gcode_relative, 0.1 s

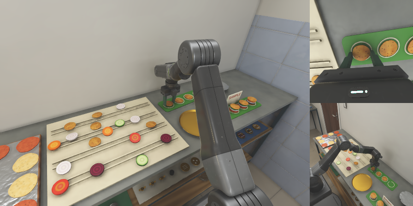R 670 -204 26, 0 0 -100, 0 -100 0, 54. Base. Camera 46 276 601, 69 -41 -60, -49 -87 3

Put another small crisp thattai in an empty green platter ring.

G91 G1 X-0.5 Y-0.1 Z-1.6 A0.0 B0.0 C0.0 S67.2
